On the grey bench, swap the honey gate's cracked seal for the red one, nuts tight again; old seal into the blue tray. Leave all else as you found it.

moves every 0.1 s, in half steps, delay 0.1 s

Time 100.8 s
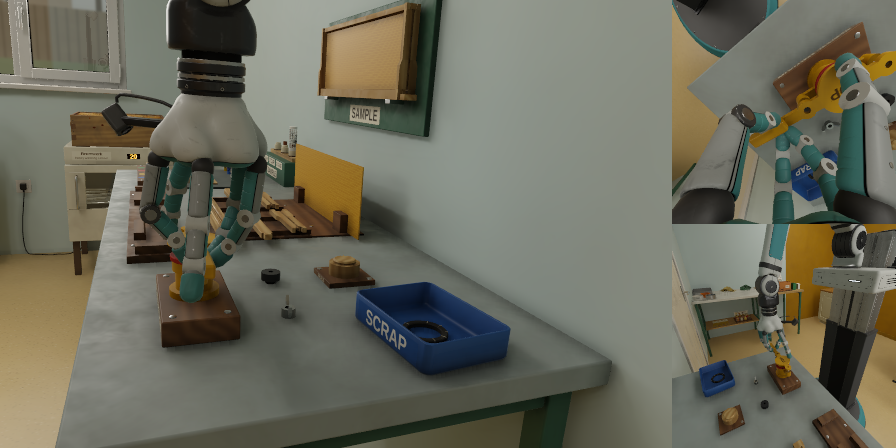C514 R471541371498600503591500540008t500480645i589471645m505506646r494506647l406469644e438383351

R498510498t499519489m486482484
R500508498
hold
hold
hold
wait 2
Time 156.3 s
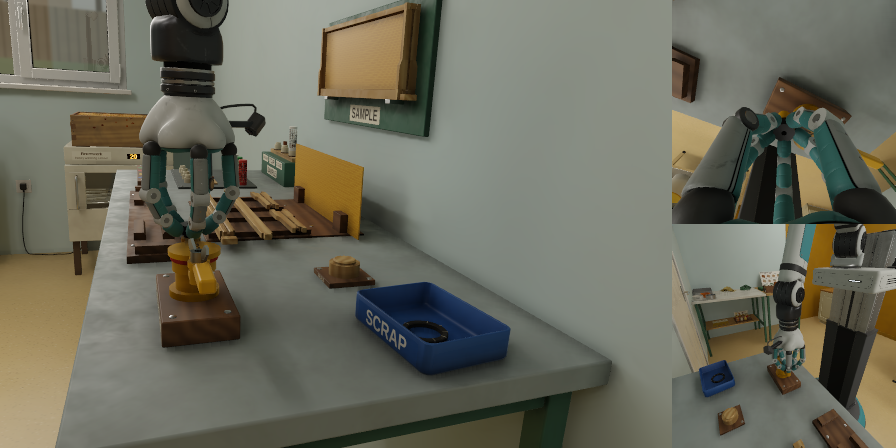C514 R458541401500600500470500405021t500481647i517494646m511515647r490514646l483494646e427386369

R498498496500516500500
hold
hold
R500498496500496500500t500507497i492503496m494491495r504492496l508503496
R500498496500494500500t500502499i498501499m499498499r501498499l502501499
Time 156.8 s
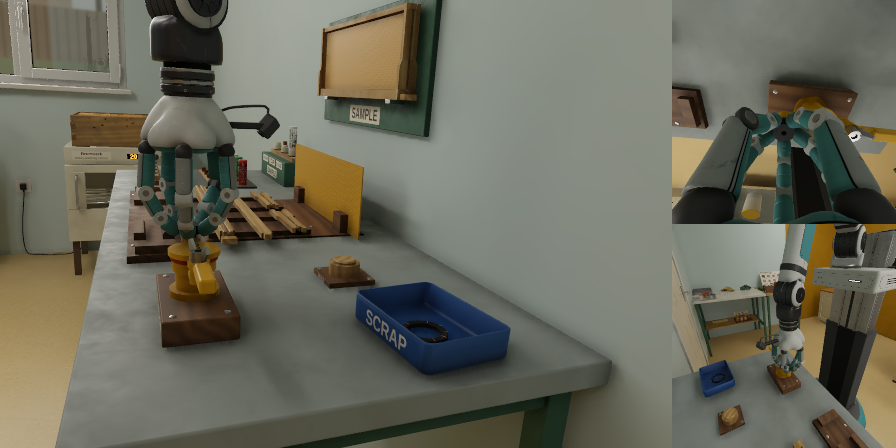C514 R458541401500600500456500410021t500481647i517494646m511515647r490514646l483494646e427386369

R498498496500488500500t500499500i501500500m500501500r500501500l499500500
R498498498500478500500m501501500r500501500
R500498498500460500500t500499500i501500500
R500500498500440500500i501499500m501501500r500501500l499500500
R500498498500418500500t500496499i503498499m502503499r498503499l496500499
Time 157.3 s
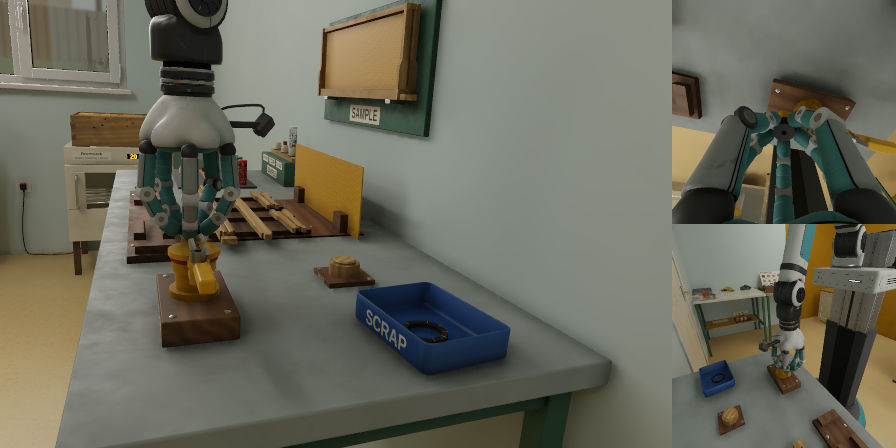C514 R458540401500600500479500402024t500479648i520494647m512517647r488515647l481492647e427386369

R500498498500402500500t500495499i506497499m504505499r496506499l494499499
R500498498500396500500m503504500r497505500l495499500
R500498496500394502500i503499501m502502500
R500498496500394502500
R500498498500396500500
